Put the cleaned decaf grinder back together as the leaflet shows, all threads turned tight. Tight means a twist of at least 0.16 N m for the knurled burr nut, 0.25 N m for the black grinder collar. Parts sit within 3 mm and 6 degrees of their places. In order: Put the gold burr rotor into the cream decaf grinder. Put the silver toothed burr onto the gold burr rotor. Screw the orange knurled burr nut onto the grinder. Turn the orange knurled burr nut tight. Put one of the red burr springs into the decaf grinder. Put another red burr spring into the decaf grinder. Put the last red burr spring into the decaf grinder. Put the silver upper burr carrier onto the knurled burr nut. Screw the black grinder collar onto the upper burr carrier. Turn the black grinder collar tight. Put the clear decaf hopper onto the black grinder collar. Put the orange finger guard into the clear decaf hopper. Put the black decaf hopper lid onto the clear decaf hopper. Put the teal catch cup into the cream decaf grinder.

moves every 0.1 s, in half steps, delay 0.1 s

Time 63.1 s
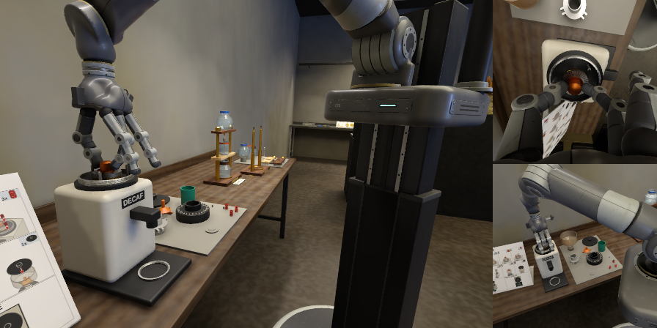C512 R421533389500600500597500476025t500475676i530603673m500523678r470594676e508420372

R500500500i500506497r500509496
R500500500500494500500i500515490m500502500r500518490
R500500500500464500500t500499500i500516489r500520488
R500500502500430500500t500499500i500510493r500518488e493480530
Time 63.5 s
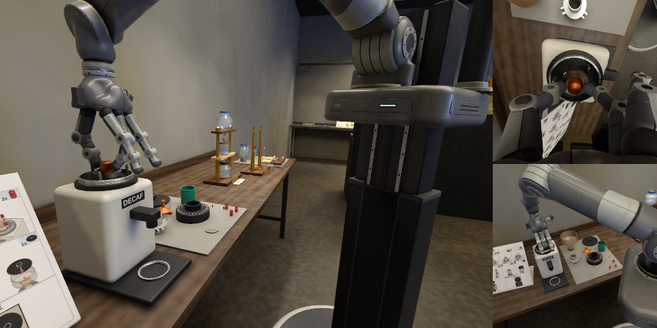C512 R421533388500600500598500478030t500472676i530608670m500526678r470603672e508420372

R500500502500408500500r500512491
R500498502500396500500i500505496m500501500r500507494
R500500500500392500500i500507494r500504496
R498498500500392500500i500507494
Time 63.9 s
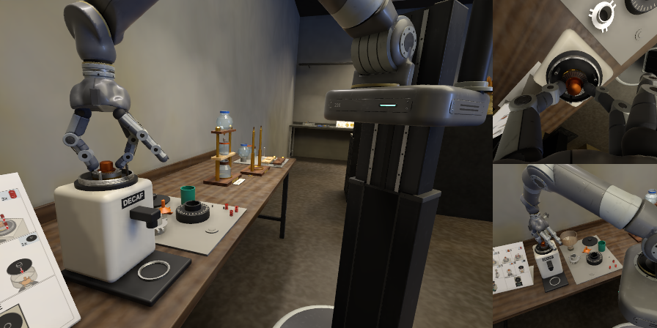C512 R421533389500600500591500542032t500471676i530618663m500526678r470622659e506416379

R498500502500392500500r500502499
R498498502500392500500i500503497
R500500500500392500500
R500500500498392500500
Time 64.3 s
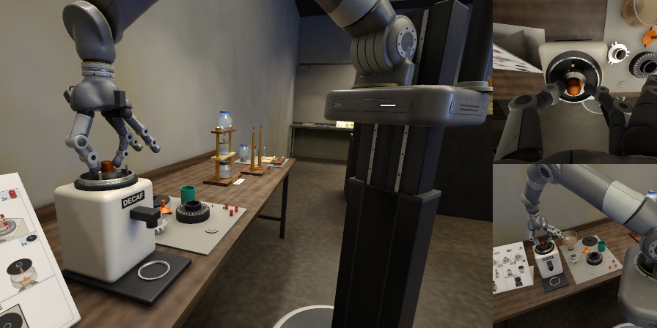C512 R420533389500600500529500596033t500471676i530624658m500527678r470625657e505412387

R500500500498394500500i500503497
R498498500500394500500
R500500498500392500500
R500500498500392500500e492496544
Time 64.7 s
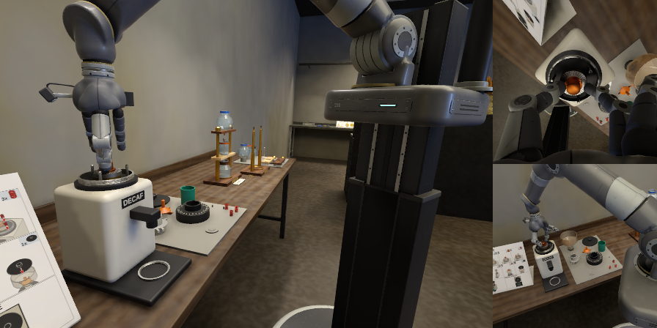C512 R420533389500600500449500586033t500471676i530622660m500527678r470625657e503411395

R500500500500392500500
R498498502500392500500
R500498500500392500500
R500500498500392500500
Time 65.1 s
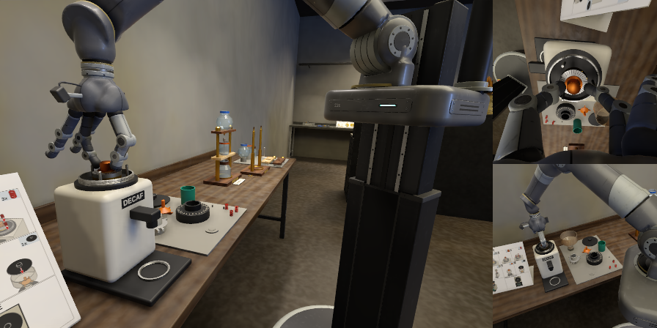C512 R420533389500600500402500520033t500471676i530622659m500527678r470625657e502410404

R500500498500392500500
R500500500500394500500
R502500500500394500500
R502500500500392500500
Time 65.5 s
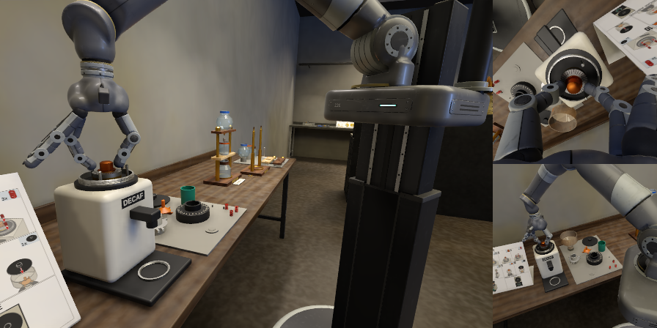C512 R420533388500600500419500441033t500471676i530622659m500527678r470625657e501410411

R502500500500392500500
R502502500500392500500
R502502498502394500500
R500500500502398500500
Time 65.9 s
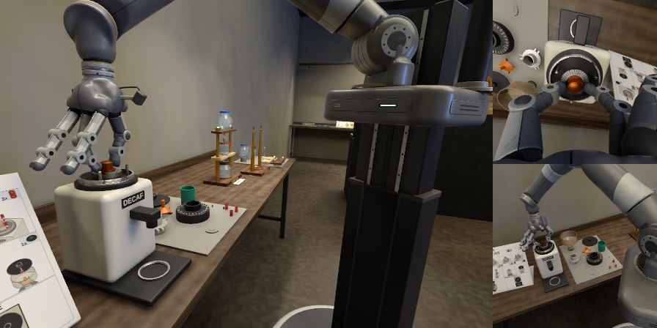C512 R420533388500600500490499401033t500471676i530622659m500527678r470625657e500412418

R500498500500398500500
R502500500500396500500
R502500502500398500500
R502502500500398498500e493520540
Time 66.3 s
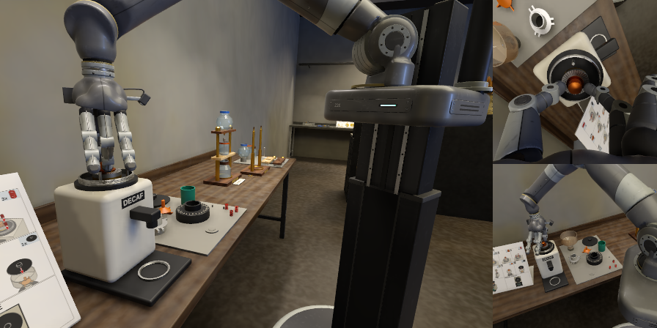C512 R421533388500600500564500423033t500471676i530622659m500527678r470625657e499413423

R500500500500402500500e490524543
R498500504500412500500
R500500502500442500500
R500500498500476500500
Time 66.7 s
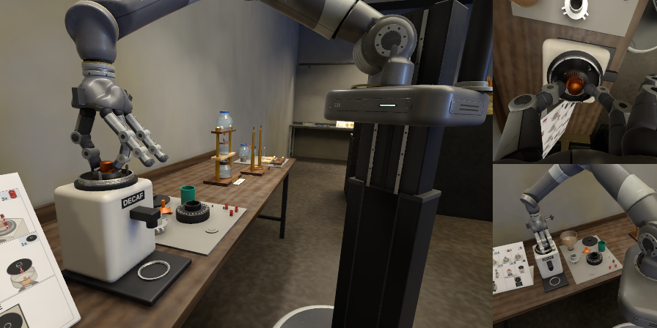C512 R421533389500600500599500487033t500471676i530622659m500527678r470625657e497417430

hold
hold
Rt500501500i500503497m500499500
Rt500505500m500491500
Rm500490500
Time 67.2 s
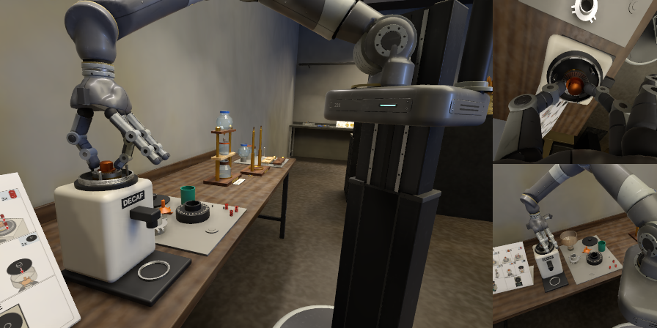C512 R421533389500600500600500497033t500471676i530622659m500527678r470625657e497418431

Rt500505500i500503497m500495500
Rt500505500m500501500
Rt500505499i500503497m500491497r500499501
Rt500513495i500499500m500476491r500496504
Rt500520491i500496503m500464483r500493506
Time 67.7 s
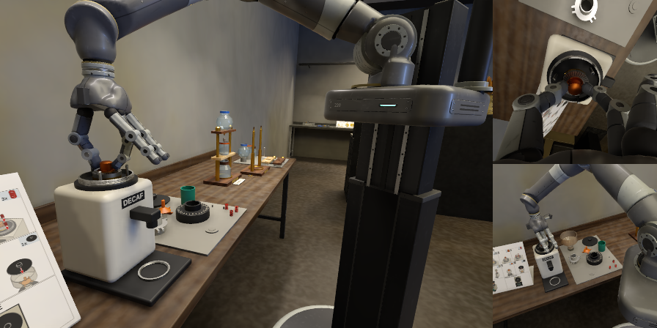C512 R421533389500600500600500497023t500476676i530621660m500522678r470625657e497418431

Rt500522490i500494505m500464482r500492507
R500500498500520500500t500522490i500495504m500464482r500492506
R500498498500546500500i500496503r500492506
R500498498500572500500r500492506
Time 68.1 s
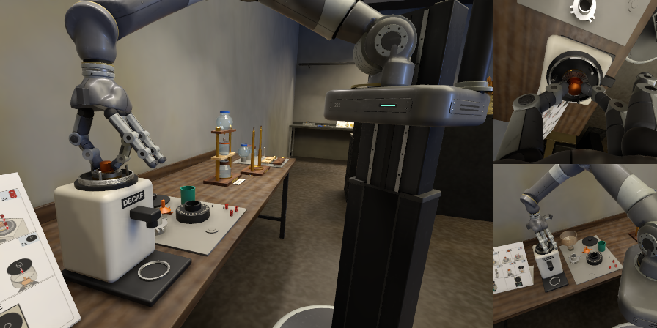C512 R421533389500600500600500491019t500478675i530613667m500520678r470616664e497417430

R500498498500590502500i500497502r500492505
R498498498500598502500e501492484
R498500498500602500500
R498500498500602500500i500499501r500495503
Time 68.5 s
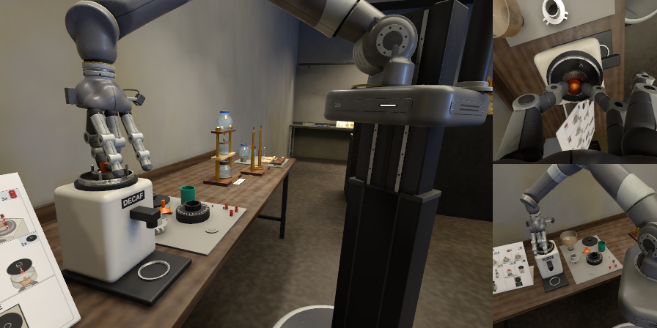C512 R421533389500600500574500433019t500478675i530609670m500520678r470606671e498415427

R496498498500600500500i500498501r500494503
R496498500500602500500i500499500
R496500500500604500500
R496500500500606500500r500496502
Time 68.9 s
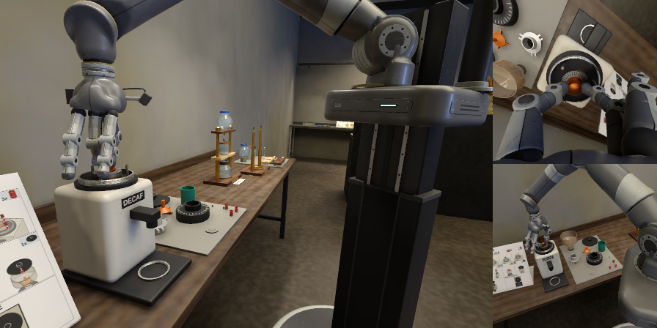C512 R421533388501600500506500400019t500478675i530604673m500520678r470600674e499413422

R496498502502606500500
R496498502502606500500
R496500502500606502500e504494478
R496500504500606502500
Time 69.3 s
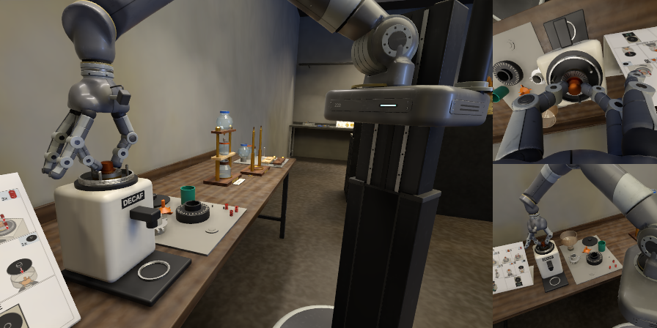C512 R421533388501600500431500427019t500477675i530602674m500519678r470597676e500412415

R496500504500606500500
R498500504500606500500
R498500504500606500500
R498500506500606500500
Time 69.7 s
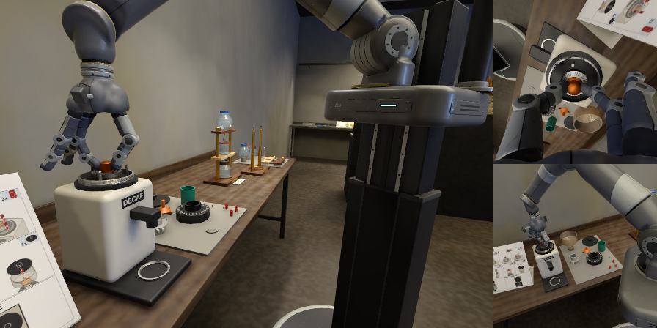C512 R420533388500600500400500500019t500477675i530602674m500519678r470597676e501410409

R500500504500606500500
R500500504500606500500
R502500504500606498500
R502500504500606498500e505502470
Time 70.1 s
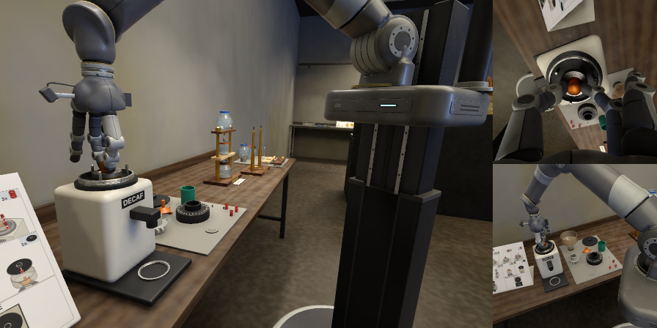C512 R420533388500600499431500573019t500477675i530602674m500519678r470596676e502410402

R502500502500606500500
R502500502500606500500
R502500502500606500500
R502500500500606500500
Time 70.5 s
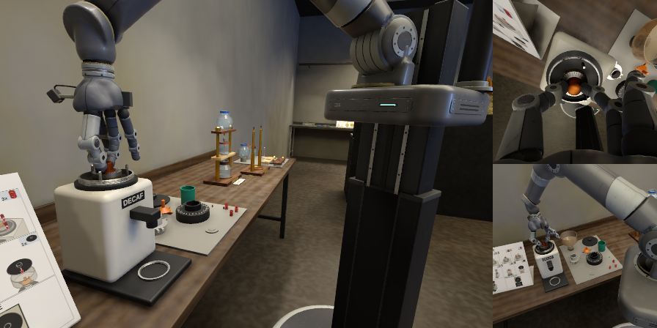C512 R420533389500600499506501600019t500477675i530602674m500519678r470596676e503411394

R502500500500606500500
R502500500500598500500e506510470
R502500500500580500500
R500500500500556500500
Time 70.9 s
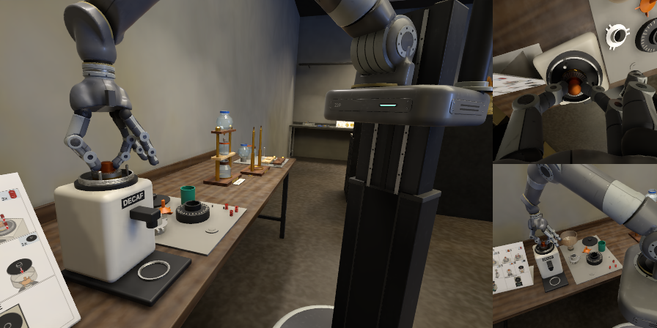C512 R421533389500600500576500566019t500477675i530602674m500519678r470596676e505413386

R500500500500526500500
hold
hold
R500500500500524500500
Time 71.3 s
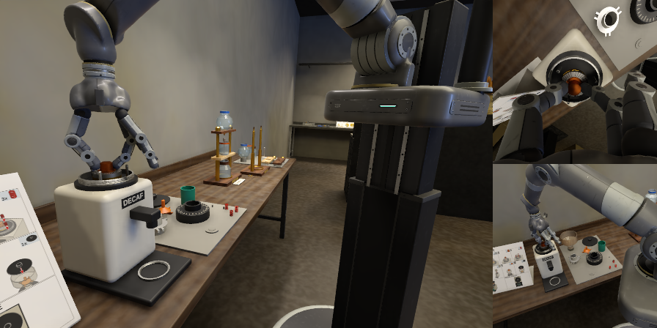C512 R421533389500600500590500544019t500477675i530602674m500519678r470596676e506414384

R500500498500552500500
R500500498500572500500
R500500498500584500500
R500500498500578500500
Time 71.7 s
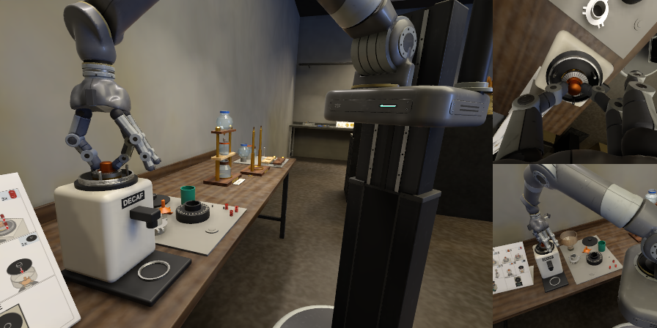C512 R421533389500600500599500512019t500477675i530602674m500519678r470596676e506416380

R500500500500562500500e507518466
R500500502500536502500
R500500504
hold
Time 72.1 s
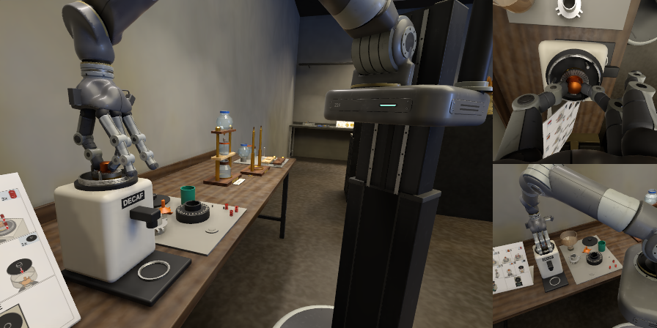C512 R421533388500600500594500467019t500477675i530602674m500519678r470596676e507419374

hold
Rt500512496i500503498m500481493
Rt500499500i500501500m500499500
Rt500498500m500501500
Rt500497500m500502500
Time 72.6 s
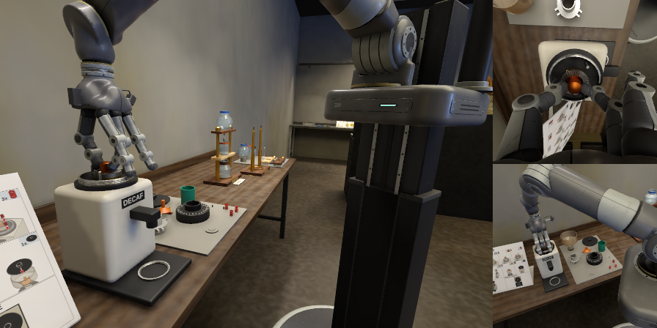C512 R421533388500600500594500466021t500476675i530601675m500520678r470596676e507419374

Rt500497500m500503500
Rt500496500i500507496m500505500r500508496
Rt500498500i500513491m500505499r500517490
Rt500498500i500511492r500516490
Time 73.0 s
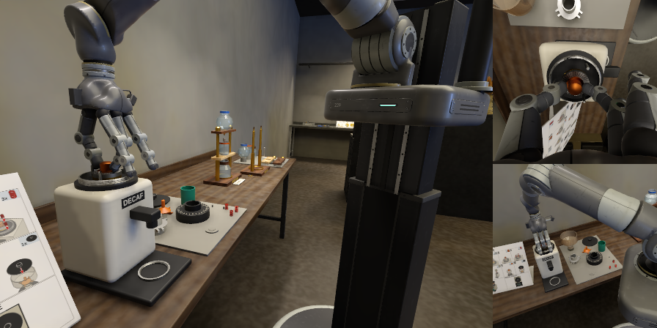C512 R421533389500600500594500466028t500473676i530603673m500524678r470598675e507419374

Ri500510492m500501500r500515490
Ri500512491r500513490
R502482500500498500500i500510492r500510492e507498491
R502452502502496502500i500507494r500506494e520488482
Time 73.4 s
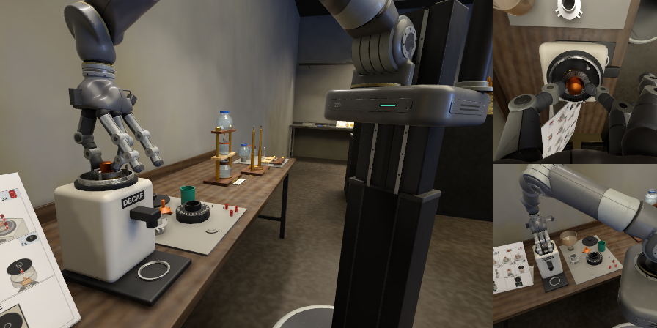C512 R421533389500600500594500466033t500471676i530617663m500527678r470618663e507419374

R513434515504486504500e531462489
R531434539507476509500r500502498
R545454562509468511500i500501499
R558488575509466509500
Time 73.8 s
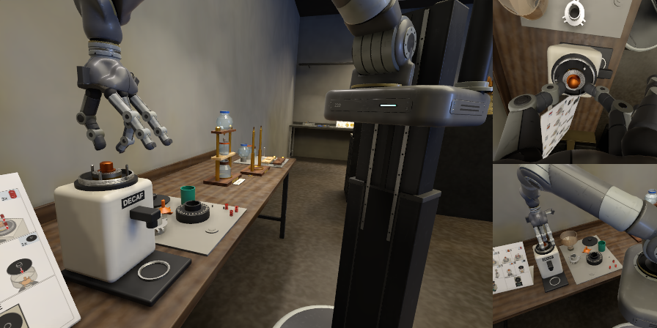C512 R424521393495600503597505477033t500471676i530624657m500527678r470624657e514410372

R560516579511466509500
R560532579513468509500
R560540579513468509500
R558544577513468509500
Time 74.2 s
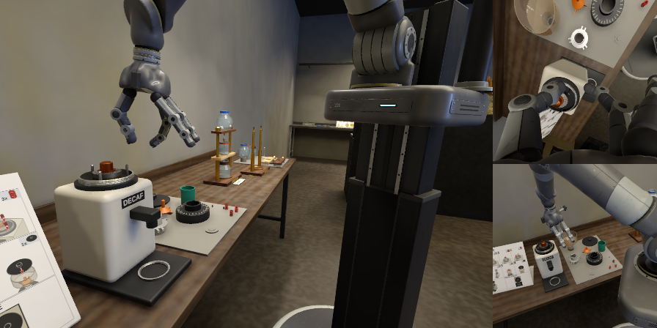C512 R436523410486599508599514503033t500471676i530624657m500527678r470625657e522398377

R558548577515468507500e499470558
R556550575517468507500e494474572
R550548570515470507500e488482573
R545544562514474505500
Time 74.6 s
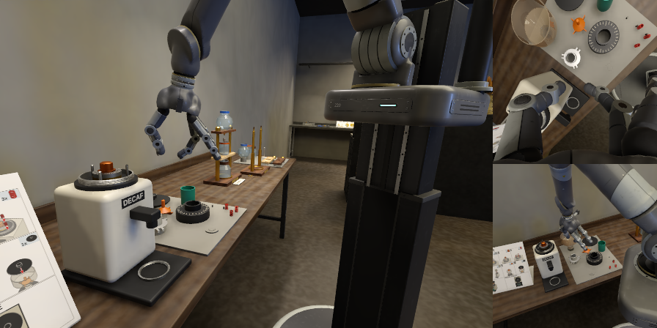C512 R449533427477596514594518530033t500471676i530624657m500527678r470625657e522391390

R540540554514476505500
R540542554514476505500
R540542554514478503500
R539544556514478503500e477516580
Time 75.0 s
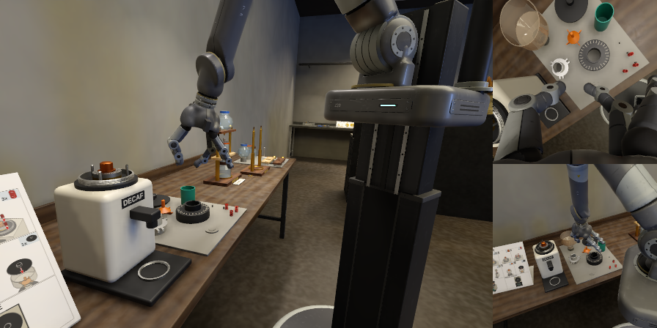C512 R458543440470593519585517550033t500471676i530624657m500527678r470625657e518390408

R545550560516474505500e471526582
R551558564518470505500e465540581
R550562568520470504500
R550562568522470504500
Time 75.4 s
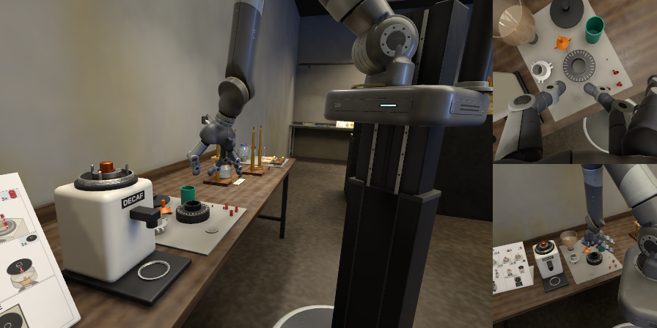C512 R468554453463590524572512568033t500471676i530624657m500527678r470625657e512396426

R551564566522472504500
R551566566522474504500
R551566566520476504500
R547566564516482503500
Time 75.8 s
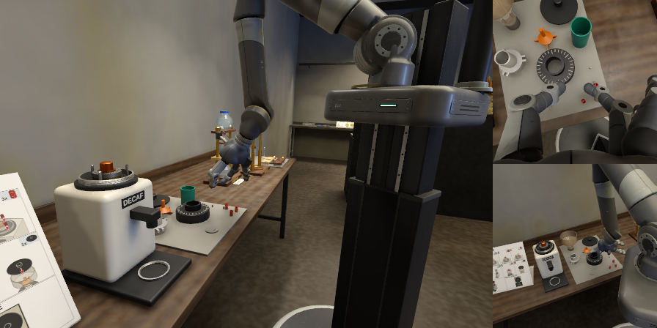C512 R479568468455584528555502583033t500471676i530624657m500527678r470625657e502412439

R538558551510492501500
R527546536504498500500
R513526517
hold
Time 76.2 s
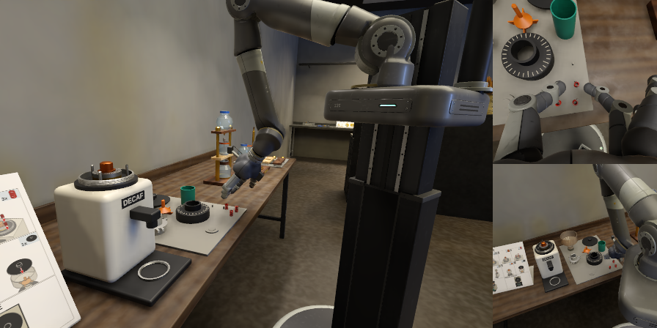C512 R487581479451582531548496588033t500471676i530624657m500527678r470625657e497429450

hold
hold
hold
hold
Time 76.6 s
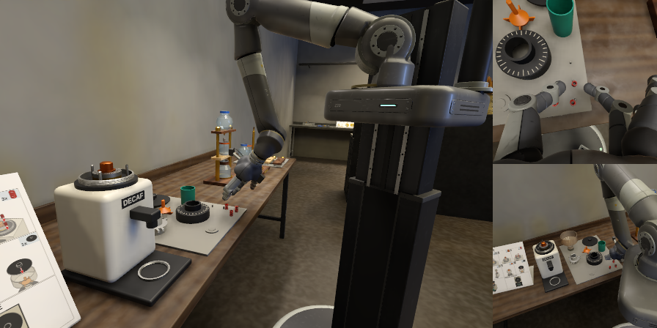C512 R487582480451582531548496588033t500471676i530624657m500527678r470625657e497430451

hold
hold
R491516507t500504500m500495500e492516497
R485532513
R487540509t500504500m500495500
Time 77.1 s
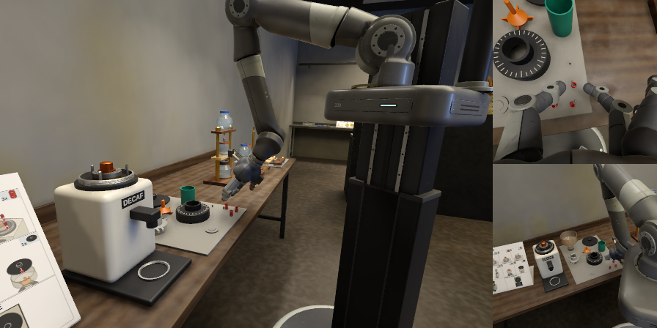C512 R486584481451582531548496588029t500472676i530624657m500525678r470625657e497431451

R492538505t500501500m500497499
R498530502t500509497i500496504m500486495r500496503
R500522500t500502500i500500501m500496499r500500501
R500512500t500508498i500495504m500488496r500497503
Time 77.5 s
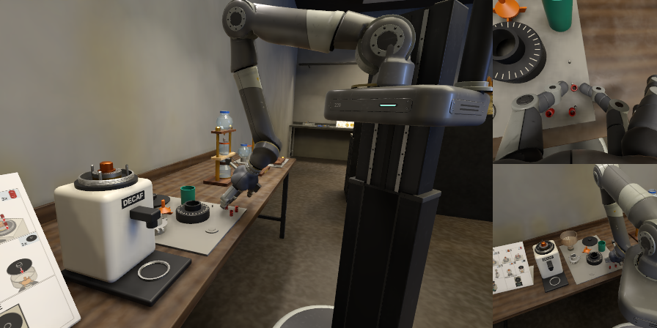C512 R484592482451582531548496588015t500478675i530623658m500516676r470623658e495439452

Rt500498502i500501499m500507503r500502499
R500500500i500503497
Ri500505496m500509503
Rt500503501i500504496m500498501
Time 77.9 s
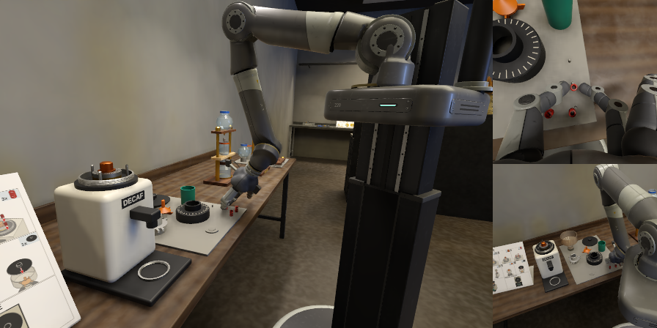C512 R484593482451582531548496588019t500477676i530621660m500519678r470625657e494441453

Rt500505500i500503497m500495500
Rt500506500
Rt500506500m500494500
Rt500506500m500495500
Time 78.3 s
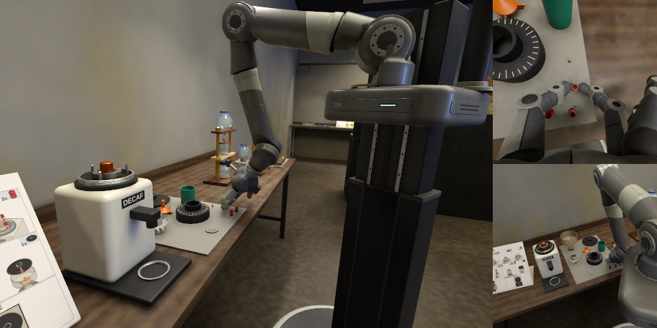C512 R484593482451582531548496588012t500482676i530624657m500516678r470625657e494441453

Rt500503499m500495498
Rt500507496i500494505m500488494r500496503
Rt500511494i500493506m500481490r500492507
Rt500512494i500492506m500481491r500492506
